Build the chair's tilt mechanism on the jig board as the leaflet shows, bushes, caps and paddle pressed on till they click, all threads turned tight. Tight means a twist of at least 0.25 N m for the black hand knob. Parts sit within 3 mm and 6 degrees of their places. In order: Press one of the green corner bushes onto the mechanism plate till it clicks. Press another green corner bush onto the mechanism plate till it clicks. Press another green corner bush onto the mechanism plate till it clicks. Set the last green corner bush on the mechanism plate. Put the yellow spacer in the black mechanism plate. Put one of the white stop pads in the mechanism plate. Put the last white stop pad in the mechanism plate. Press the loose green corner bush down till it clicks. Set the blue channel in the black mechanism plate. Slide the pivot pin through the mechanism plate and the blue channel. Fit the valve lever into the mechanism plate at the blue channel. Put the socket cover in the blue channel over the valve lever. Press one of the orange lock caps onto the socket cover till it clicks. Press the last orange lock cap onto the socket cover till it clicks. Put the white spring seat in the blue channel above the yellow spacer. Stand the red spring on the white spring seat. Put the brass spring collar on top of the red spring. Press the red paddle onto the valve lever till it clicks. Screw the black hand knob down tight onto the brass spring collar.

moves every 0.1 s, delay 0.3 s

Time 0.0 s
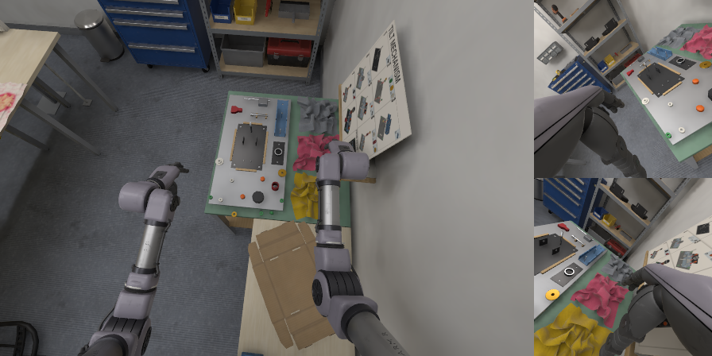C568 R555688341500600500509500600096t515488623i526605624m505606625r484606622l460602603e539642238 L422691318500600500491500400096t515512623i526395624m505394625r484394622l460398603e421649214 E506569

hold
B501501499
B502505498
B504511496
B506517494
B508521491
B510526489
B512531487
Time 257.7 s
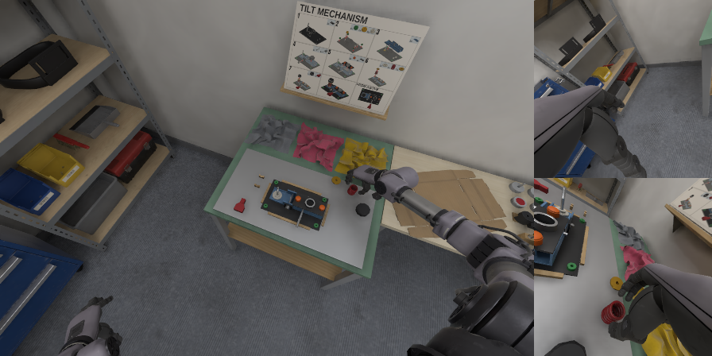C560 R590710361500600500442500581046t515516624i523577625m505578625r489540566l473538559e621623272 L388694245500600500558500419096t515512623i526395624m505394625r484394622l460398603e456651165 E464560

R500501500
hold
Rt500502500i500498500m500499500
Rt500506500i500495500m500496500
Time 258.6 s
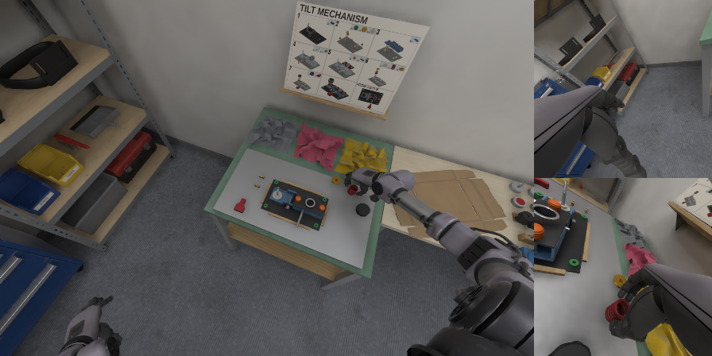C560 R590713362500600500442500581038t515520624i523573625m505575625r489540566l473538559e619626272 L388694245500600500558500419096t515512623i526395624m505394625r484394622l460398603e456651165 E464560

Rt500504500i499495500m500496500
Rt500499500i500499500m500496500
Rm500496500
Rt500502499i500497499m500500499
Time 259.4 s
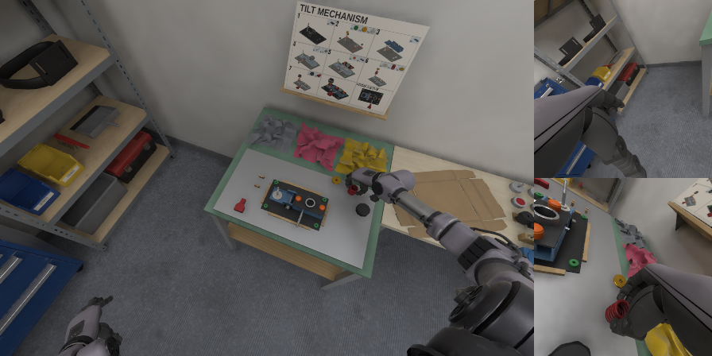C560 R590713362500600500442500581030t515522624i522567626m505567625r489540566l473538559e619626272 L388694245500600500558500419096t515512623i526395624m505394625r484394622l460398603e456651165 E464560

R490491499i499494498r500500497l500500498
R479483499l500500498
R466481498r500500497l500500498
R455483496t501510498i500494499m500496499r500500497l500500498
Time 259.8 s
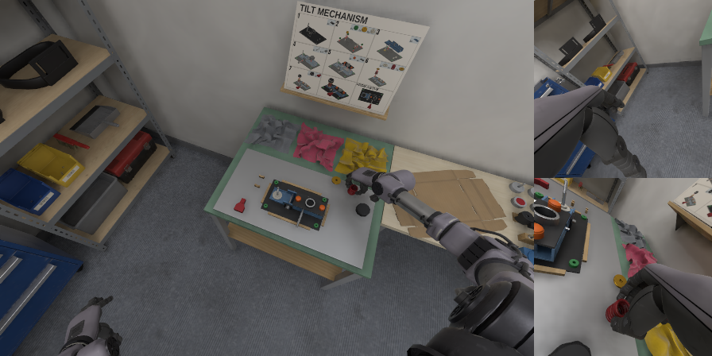C560 R590713361500600500442500581027t515525624i522567626m505568625r489540563l473538557e619626272 L388694245500600500558500419096t515512623i526395624m505394625r484394622l460398603e456651165 E464560

R449483496t501511498m500495499l500501498
R450484497r500501497l500501498
R450484497l500501498
R450484496i499493498m500495498
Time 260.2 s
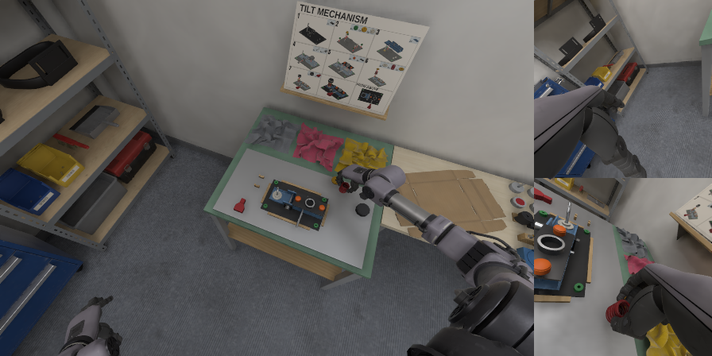C560 R576705360500600500442500581027t515525624i522565625m505568625r489540559l473538554e617629270 L388694245500600500558500419096t515512623i526395624m505394625r484394622l460398603e456651165 E464560

R450484496r500501499l500501499
R450484497
R450484497
R450484497t500512497r500501500l500501499
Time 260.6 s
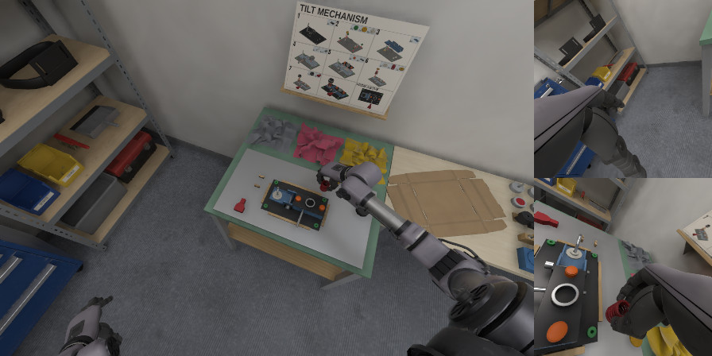C560 R555699359500600500442500581026t515525624i522566626m505568625r488541557l473539552e605638267 L388694245500600500558500419096t515512623i526395624m505394625r484394622l460398603e456651165 E464560

R451485496
R450485496
R452491497
R457500497
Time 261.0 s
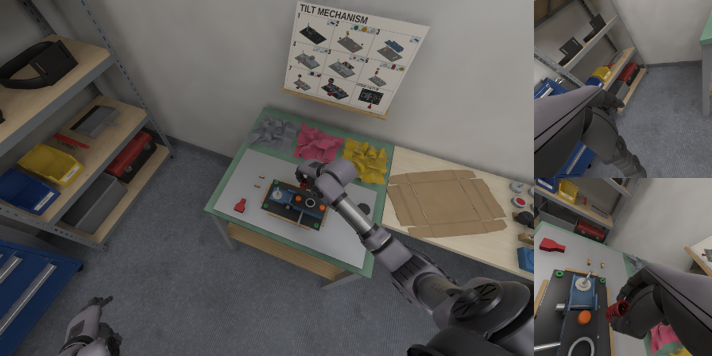C560 R533692357500600500442500581026t515525624i522565625m505567625r488542556l472540551e586647266 L388694245500600500558500419096t515512623i526395624m505394625r484394622l460398603e456651165 E464560

R475521498
R492537499
R501538500t502511497
R501530500
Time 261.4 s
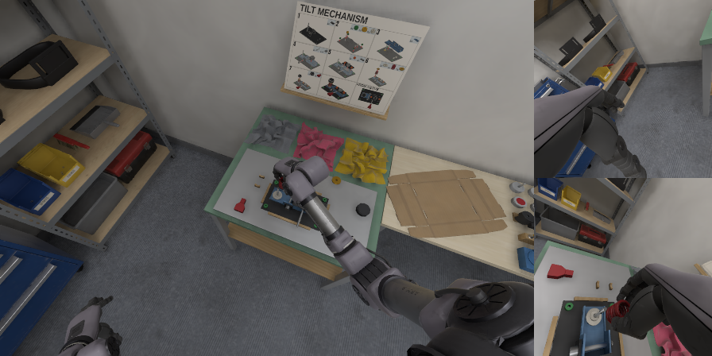C560 R513688356500600500442500581026t514525624i522565625m505568625r488543556l472540551e563651265 L388694245500600500558500419096t515512623i526395624m505394625r484394622l460398603e456651165 E464560

R500516500
R500505500
hold
hold
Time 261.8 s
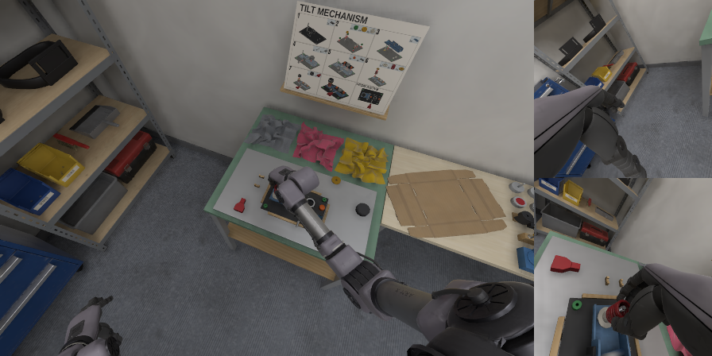C560 R510703356500600500442500581026t514525624i522565625m505568625r488543556l472540551e559651264 L388694245500600500558500419096t515512623i526395624m505394625r484394622l460398603e456651165 E464560

hold
hold
R501500500
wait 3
R499501499
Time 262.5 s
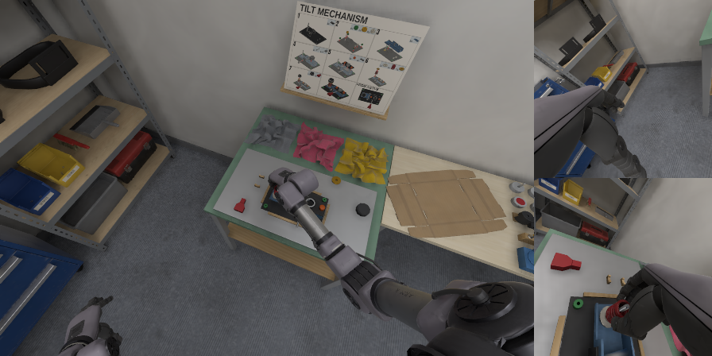C560 R510704356500600500442500581026t515525624i522565625m505568625r488543556l472540551e559651263 L388694245500600500558500419096t515512623i526395624m505394625r484394622l460398603e456651165 E464560

R499503499
R499503499
R500502500
R500503500
R500504500
hold
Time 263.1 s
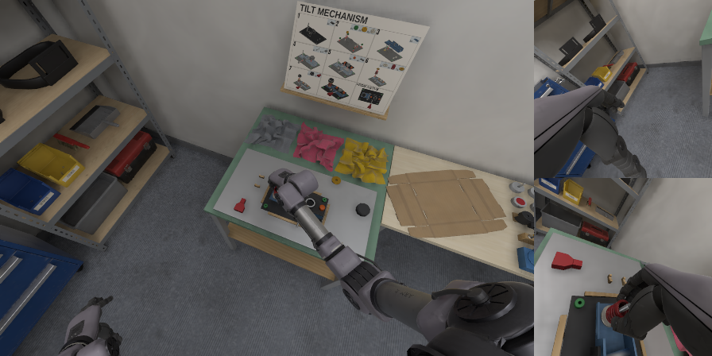C560 R510705355500600500442500581026t515525624i522565625m505568625r488543556l472540551e559651263 L388694245500600500558500419096t515512623i526395624m505394625r484394622l460398603e456651165 E464560

hold
hold
R500501500
R500502500
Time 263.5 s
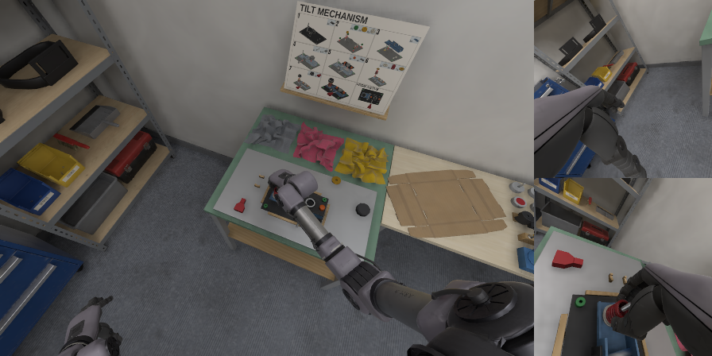C560 R510707355500600500442500581026t515525624i522565625m505567625r488543556l472540551e559651263 L388694245500600500558500419096t515512623i526395624m505394625r484394622l460398603e456651165 E464560

hold
hold
Rt502508499i500496499m500496499
Rt501503500i500498500m500499500
Rt500499500i500501500m500501500
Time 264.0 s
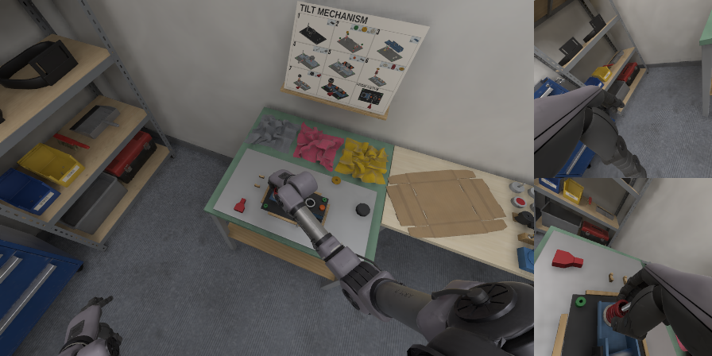C560 R510707355500600500442500581026t515525624i522565625m505567625r488543556l472540551e559651263 L388694245500600500558500419096t515512623i526395624m505394625r484394622l460398603e456651165 E464560

hold
Ri500501500m500501500
Rt500499500i500501500m500501500
Rt500497500i500503500m500503500
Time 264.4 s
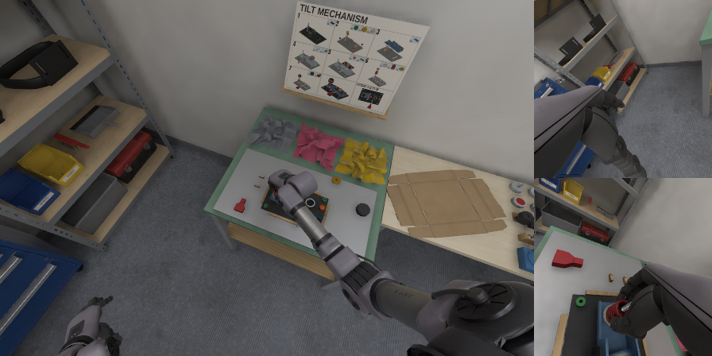C560 R510707355500600500442500581028t515524624i522566626m505568625r488543556l472540551e559651263 L388694245500600500558500419096t515512623i526395624m505394625r484394622l460398603e456651165 E464560

Rt500493500i501508500m500507500r500499503l500499502
Rt500494500i501509500r500499505l501498505
Rt500497500r500499505l501498506
Rr500499506l500498505
Rr500499505l500499504
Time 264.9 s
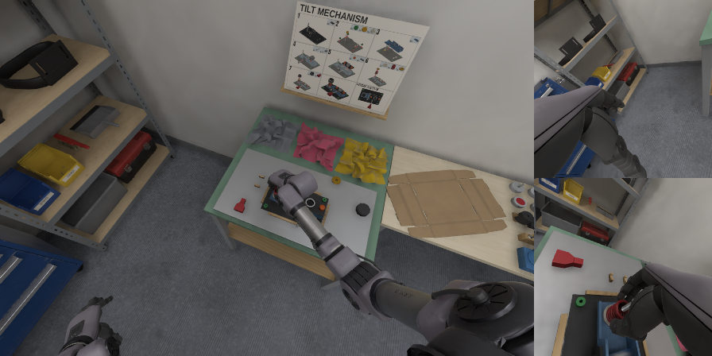C560 R510707355500600500442500581033t515521624i522568626m505571625r488543556l472540551e559651263 L388694245500600500558500419096t515512623i526395624m505394625r484394622l460398603e456651165 E464560

Rr500499504l500500503
hold
hold
R506490502t500497500i500503500m500504500
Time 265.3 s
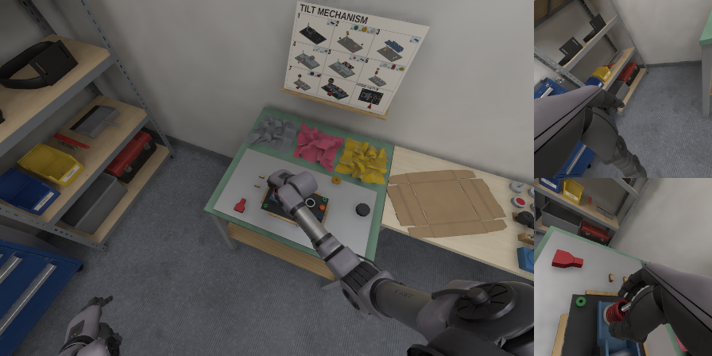C560 R510707355500600500442500581044t515517624i523576626m505576625r489541564l473537557e559651263 L388694245500600500558500419096t515512623i526395624m505394625r484394622l460398603e456651165 E464560

R514480504t500496500i500504500
R529483509m500504500
R541494512
R548501514
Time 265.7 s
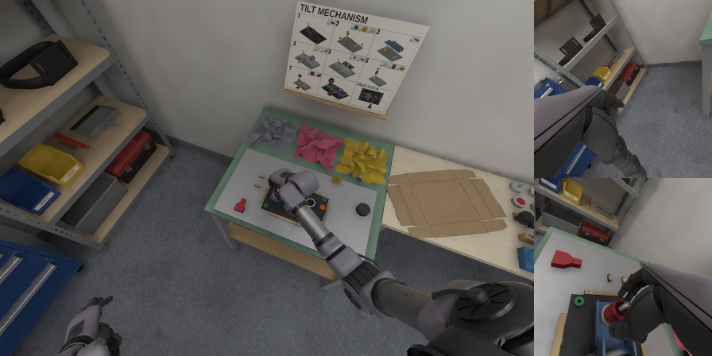C560 R512704356500600501442500581047t515516624i523578626m505578625r489540566l473538559e560651263 L388693245500600500558500419096t515512623i526395624m505394625r484394622l460398603e456651165 E464560

R549504515501500501500
R548504515
R547504514
R547505514
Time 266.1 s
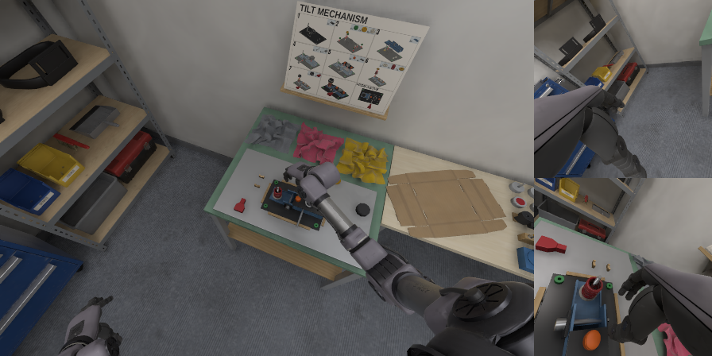C560 R529702361500600501442500581052t515513624i523580626m505581625r489540566l473538559e575649267 L388694245500600500558500419096t515512623i526395624m505394625r484394622l460398603e456651165 E464560

R548505514
R548505514
R547505514501500501500
R545506514
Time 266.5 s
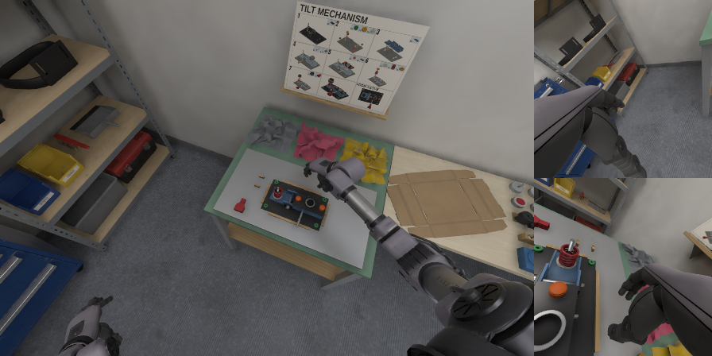C560 R550704367499600501442499581052t515513624i523580626m505581625r489540566l473538559e592643272 L388694245500600500558500419096t515512623i526395624m505394625r484394622l460398603e456651165 E464560

R542508513
R531512510
R518514505
R507510501
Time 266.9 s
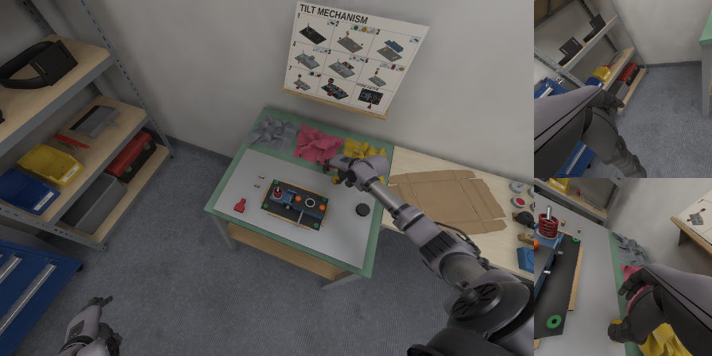C560 R570706373499600502442498581052t515513624i523580626m505581625r489540566l473538559e604635278 L388694245500600500558500419096t515512623i526395624m505394625r484394622l460398603e456651165 E464560

R502504501
hold
hold
hold
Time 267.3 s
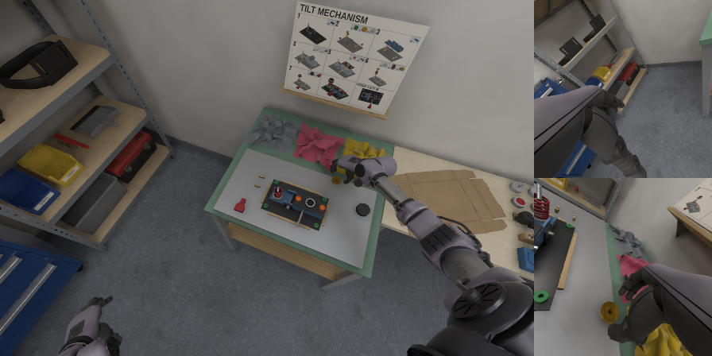C560 R578711375498600502442497581052t515513624i523580626m505581625r489540566l473538559e604633281 L388694245500600500558500419096t515512623i526395624m505394625r484394622l460398603e456651165 E464560

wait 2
R496508498
R493516497
R494517498
R498513500
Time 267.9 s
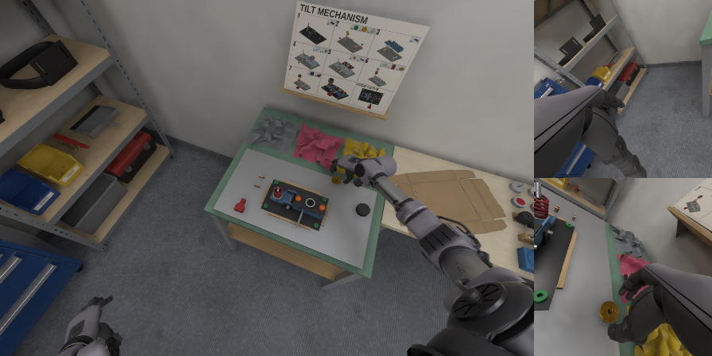C560 R578711376499600502442498581052t515513624i523580626m505581625r489540566l473538559e604633281 L388694245500600500558500419096t515512623i526395624m505394625r484394622l460398603e456651165 E464560

R500507500
hold
hold
hold
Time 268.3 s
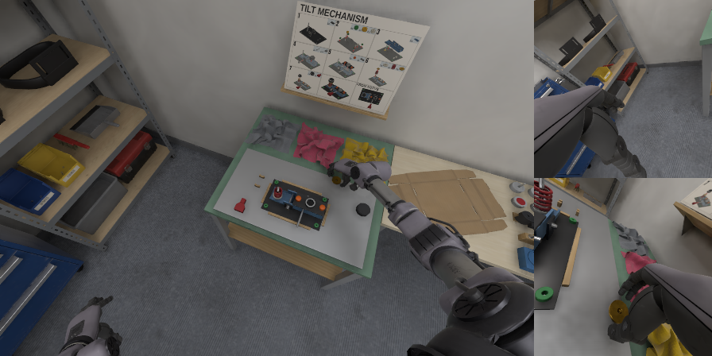C560 R576717375499600502442498581052t515513624i523580626m505581625r489540566l473538559e598635282 L388694245500600500558500419096t515512623i526395624m505394625r484394622l460398603e456651165 E464560

Rt500503500i500498500m500498500
Rt500506500i500495500m500495500
hold
Rt500505500i499494500m500495500
Rt500504500i499494500m500495500
Ri499494500m500495500
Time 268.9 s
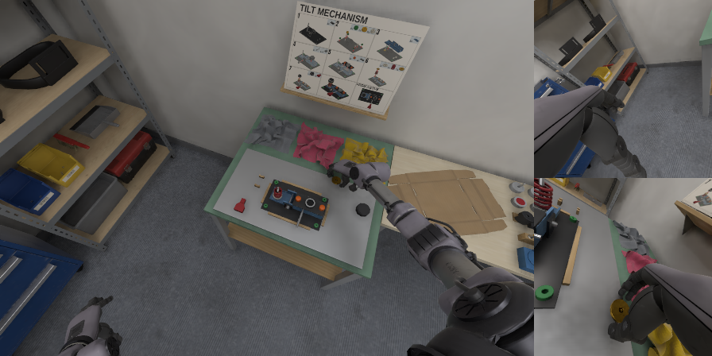C560 R576718375499600502442498581048t515516624i523578626m505579625r489540566l473538559e598636282 L388694245500600500558500419096t515512623i526395624m505394625r484394622l460398603e456651165 E464560

Rt500503500i499494500m500495500
Rt500504500i499494500m500495500
Rt500501500i500498500m500499500
Rt501507499i500497499m500499499r500500499l500500499
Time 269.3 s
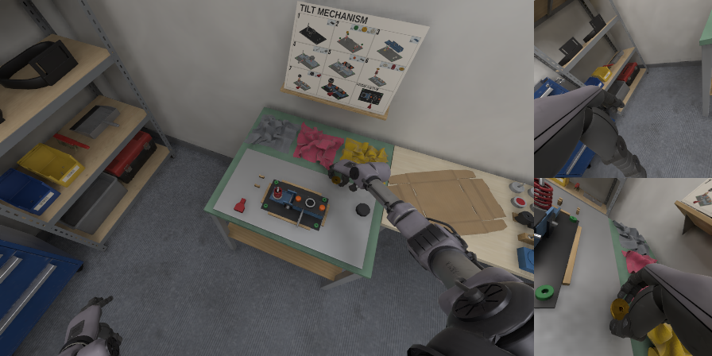C560 R576718375499600502442498581036t515521624i523571626m505572625r489540566l473538559e598636282 L388694245500600500558500419096t515512623i526395624m505394625r484394622l460398603e456651165 E464560

Rt501513497i500495498m500497498r500500497l500500497
Rt501516497i499493498m500494498
R498499500t501513497r500500497
R491491498t501513497i499493498m500492498r500500497l500500498
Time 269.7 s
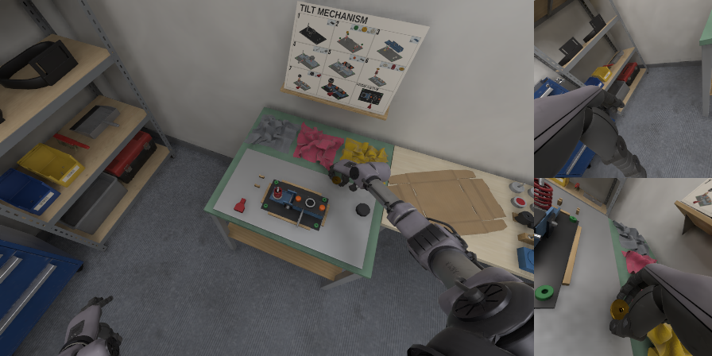C560 R576718375499600502442498581034t515520625i522569626m505570625r489540566l473538559e598636282 L388694245500600500558500419096t515512623i526395624m505394625r484394622l460398603e456651165 E464560

R481483495l500500498
R470481491r500500497l500500498
R460481488r500501497l500501498
R455482487
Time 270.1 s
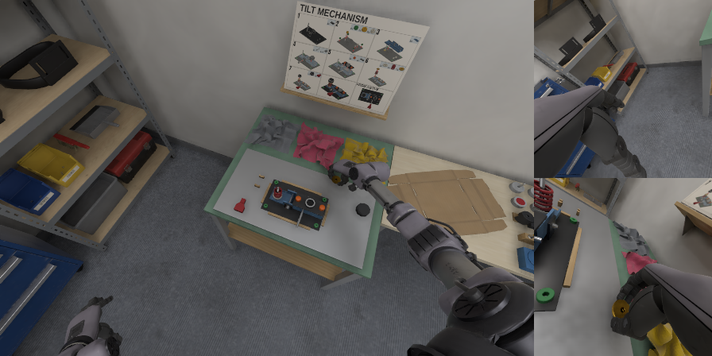C560 R574716374499600502442498581030t515524624i522567625m505571625r489540562l473538556e599636281 L388694245500600500558500419096t515512623i526395624m505394625r484394622l460398603e456651165 E464560

R456483487r500501498l500501498
R456483487
R455483487r500501498l500501498
R456483487
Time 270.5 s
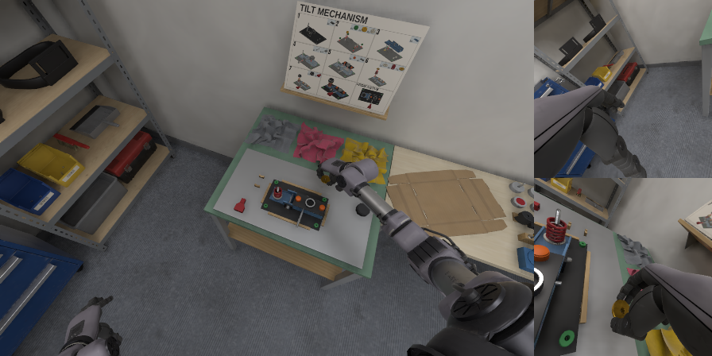C560 R558708370499600502442498581030t515524624i522567625m505570625r488541558l473539554e597640275 L388694245500600500558500419096t515512623i526395624m505394625r484394622l460398603e456651165 E464560

R456483487
R456484487
R455483487
R456485487
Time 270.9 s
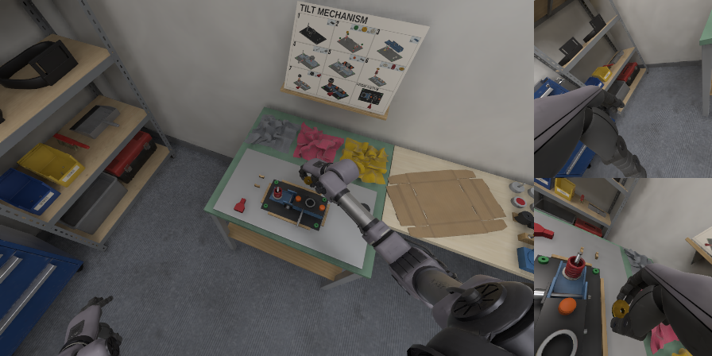C560 R539701364499600502442498581030t515524624i522567625m505570625r488542556l472540551e587646270 L388694245500600500558500419096t515512623i526395624m505394625r484394622l460398603e456651165 E464560

R460489489
R469497491
R479505494
R491507497
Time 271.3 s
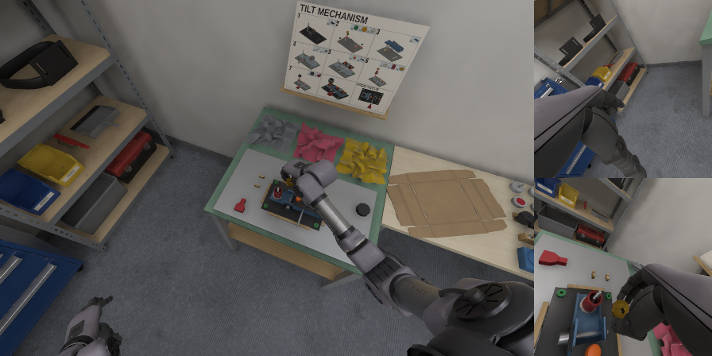C560 R520694358499600502442498581030t515524624i522567625m505570625r488542556l472540551e571650265 L388694245500600500558500419096t515512623i526395624m505394625r484394622l460398603e456651165 E464560

hold
hold
hold
hold
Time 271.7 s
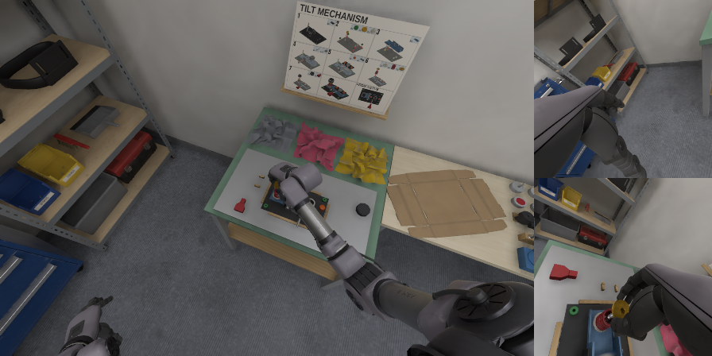C560 R510694355499600502442498581030t515524624i522567625m505570625r488542556l472540551e561651263 L388694245500600500558500419096t515512623i526395624m505394625r484394622l460398603e456651165 E464560

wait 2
R499501499
R498503498
hold
R499502500
R500503501
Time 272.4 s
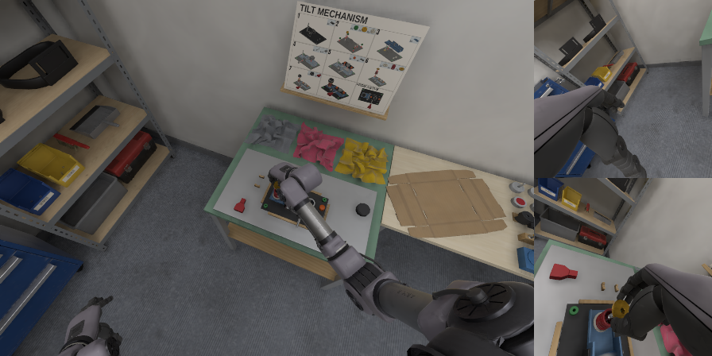C560 R510695355499600502442498581030t515524624i522567625m505570625r488542556l472540551e561651263 L388694245500600500558500419096t515512623i526395624m505394625r484394622l460398603e456651165 E464560

R500504500
R500503500
hold
hold
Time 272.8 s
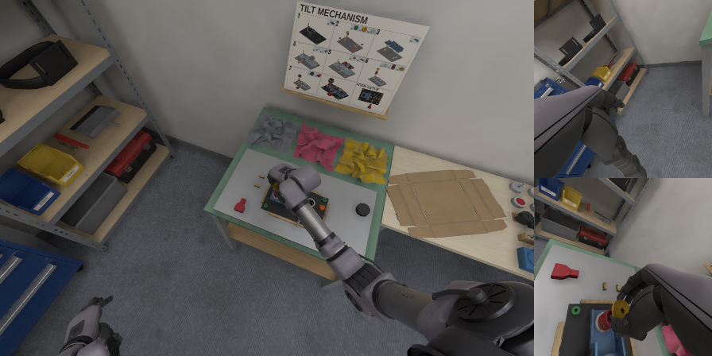C560 R510696355499600502442498581030t515524624i522567625m505570625r488542556l472540551e560651262 L388694245500600500558500419096t515512623i526395624m505394625r484394622l460398603e456651165 E464560

hold
R500509500
R500517500
R500514500
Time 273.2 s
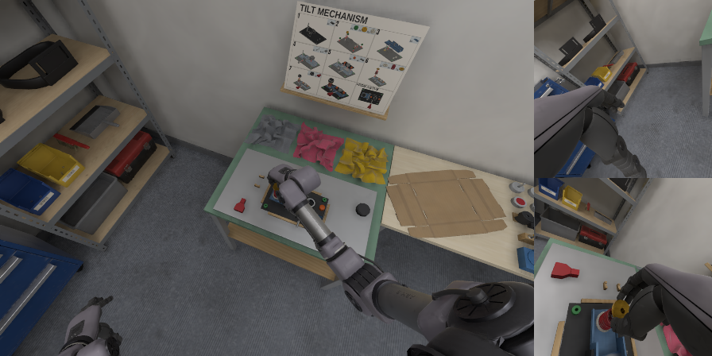C560 R510697355499600502442498581030t515524624i522567625m505570625r488542556l472540551e560651262 L388694245500600500558500419096t515512623i526395624m505394625r484394622l460398603e456651165 E464560

R500506500
R500503500
R500504500
hold
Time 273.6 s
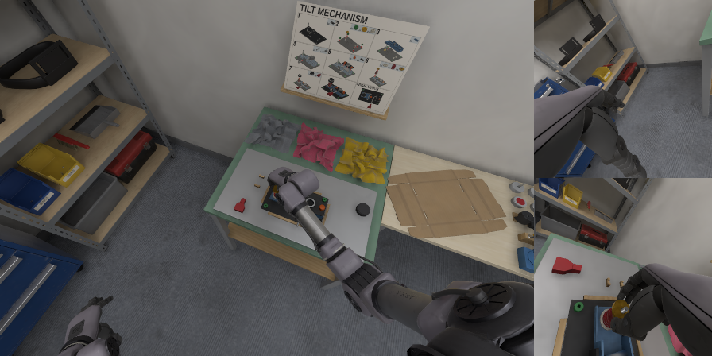C560 R510702355499600502442498581030t515523624i522567625m505570625r488542556l472540551e560651262 L388694245500600500558500419096t515512623i526395624m505394625r484394622l460398603e456651165 E464560

Rt501514497i500495500r500501500
hold
hold
R500500500
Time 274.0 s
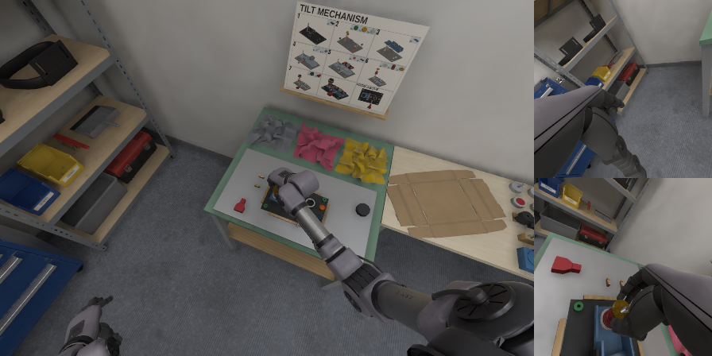C560 R510703355499600502442497581030t515523624i522566625m505569625r488542556l472540551e560651262 L388694245500600500558500419096t515512623i526395624m505394625r484394622l460398603e456651165 E464560

R500498500
R500498501
R499499501
R499501501
R499503501
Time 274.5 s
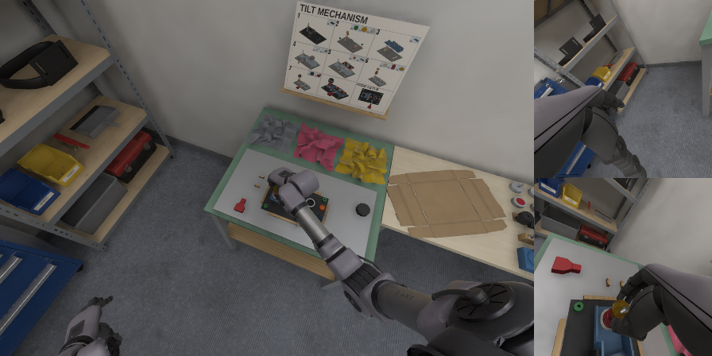C560 R510702355499600502442498581030t515523624i522567626m505570625r488543556l472540551e560651262 L388694245500600500558500419096t515512623i526395624m505394625r484394622l460398603e456651165 E464560

hold
R500502500
hold
hold
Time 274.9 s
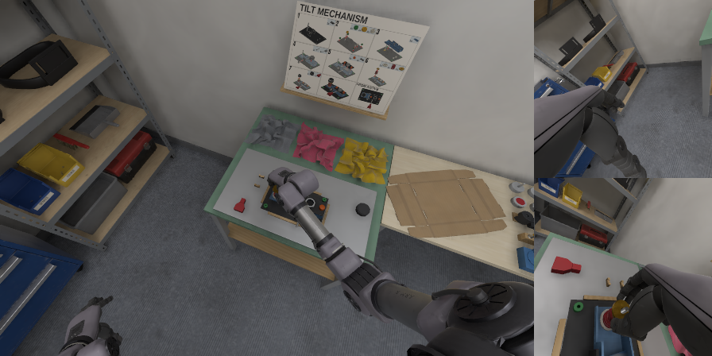C560 R509703355499600502442498581030t515523624i522566626m505569625r488543556l472540551e559651262 L388694245500600500558500419096t515512623i526395624m505394625r484394622l460398603e456651165 E464560

R500500500
R500498500
R501498499
R501499498
R501502498
R501504499
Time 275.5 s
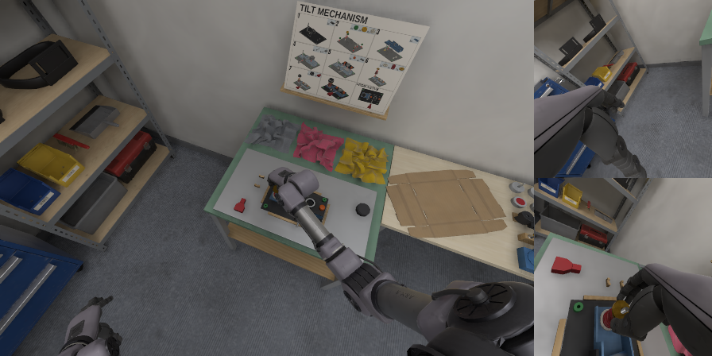C560 R509702355499600502442498581030t515523624i522566626m505569625r488543556l472540551e560651262 L388694245500600500558500419096t515512623i526395624m505394625r484394622l460398603e456651165 E464560

hold
hold
R500500500
R500498500
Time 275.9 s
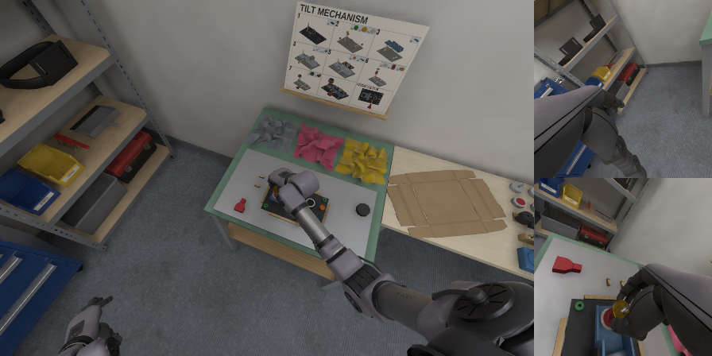C560 R510703355499600502442497581029t514523624i522566626m505570625r488543556l472540551e560652262 L388694245500600500558500419096t515512623i526395624m505394625r484394622l460398603e456651165 E464560

R499498500
R498499500
R498501500
R499503500
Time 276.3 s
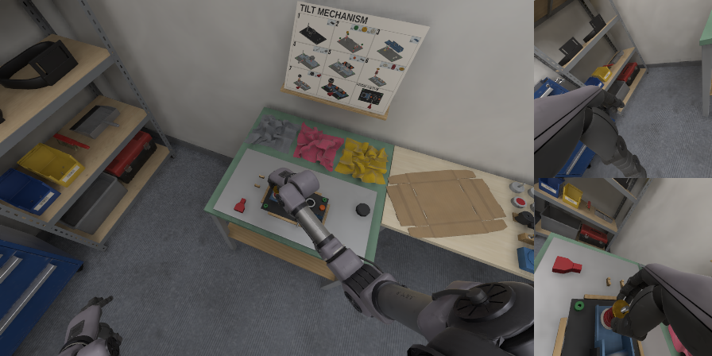C560 R510702355499600502442498581029t515524624i522567626m505570625r488543556l472540551e560652262 L388694245500600500558500419096t515512623i526395624m505394625r484394622l460398603e456651165 E464560

R500503500
hold
hold
R500500500
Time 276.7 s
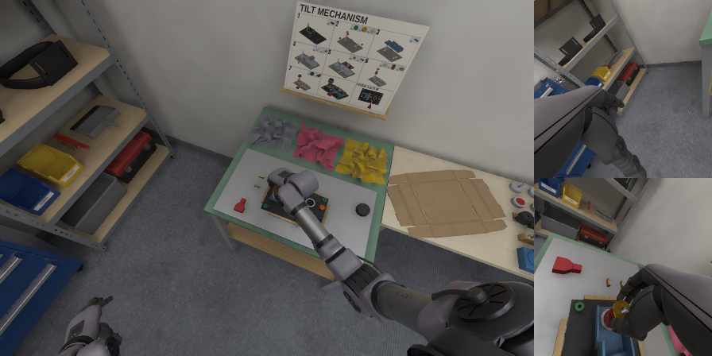C560 R509703355499600502442498581029t514523624i522566626m505570625r488543556l472540551e559652262 L388694245500600500558500419096t515512623i526395624m505394625r484394622l460398603e456651165 E464560

R500498500
R501498501
R502499502
R502501501
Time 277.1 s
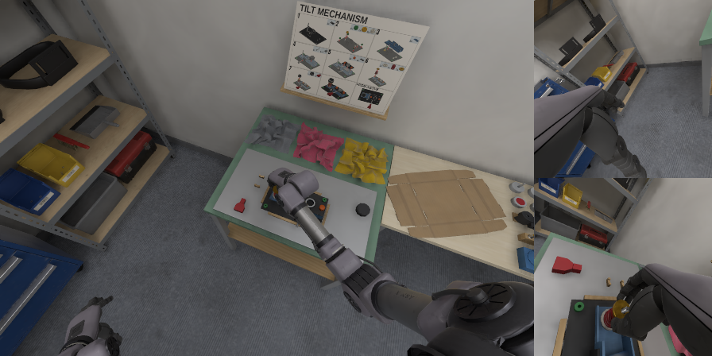C560 R509703355499600502442498581029t514523624i522566626m505570625r488543556l472540551e560652262 L388694245500600500558500419096t515512623i526395624m505394625r484394622l460398603e456651165 E464560

R501503501
R501503501
hold
hold
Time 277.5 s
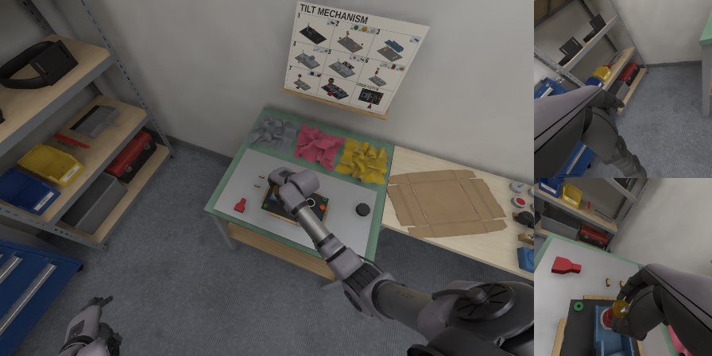C560 R510702355499600502442498581029t515523624i522566626m505570625r488543556l472540551e560651262 L388694245500600500558500419096t515512623i526395624m505394625r484394622l460398603e456651165 E464560

R500499500
R500497500
R499498500
R499499499
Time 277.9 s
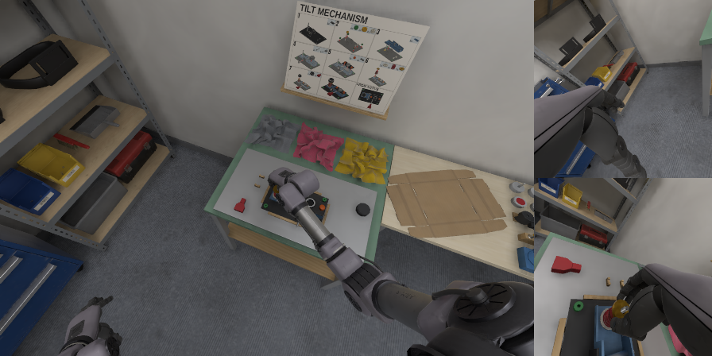C560 R510703355498600502442497581029t515523624i522566626m505569625r488543556l472540551e560651262 L388694245500600500558500419096t515512623i526395624m505394625r484394622l460398603e456651165 E464560

R499502499
R499504499
hold
R500502500
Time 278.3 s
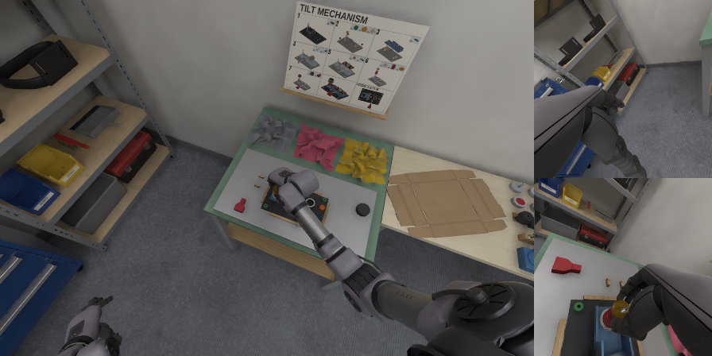C560 R509702355499600502442498581029t515523624i522566626m505570625r488543556l472540551e560652262 L388694245500600500558500419096t515512623i526395624m505394625r484394622l460398603e456651165 E464560

hold
hold
R500499500
R500497500
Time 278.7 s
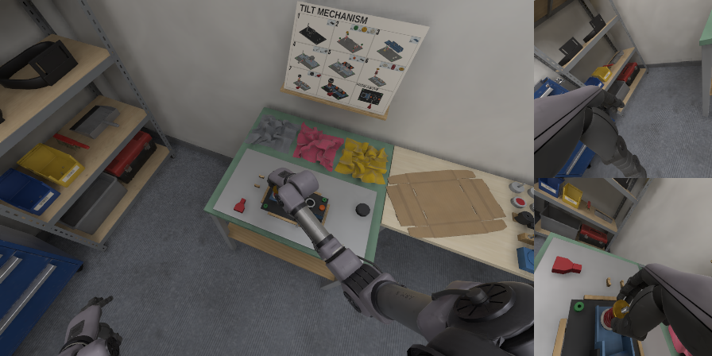C560 R509703355499600502442497581029t514523624i522566626m505570625r488543556l472540551e560652262 L388694245500600500558500419096t515512623i526395624m505394625r484394622l460398603e456651165 E464560

R501498501
hold
R501502500
R501504500
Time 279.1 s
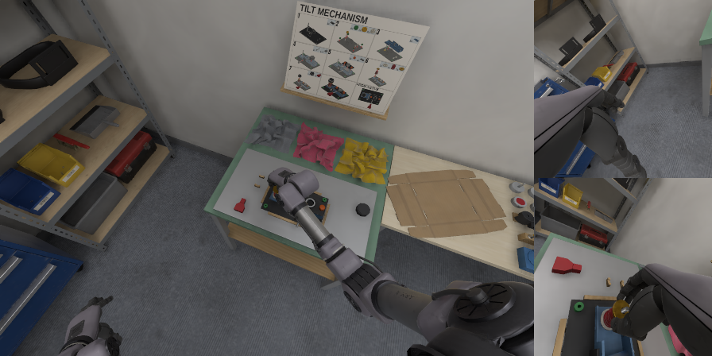C560 R509702355499600502442498581029t515524624i522566626m505570625r488543556l472540551e560652262 L388694245500600500558500419096t515512623i526395624m505394625r484394622l460398603e456651165 E464560

hold
hold
R500499500
R500497500
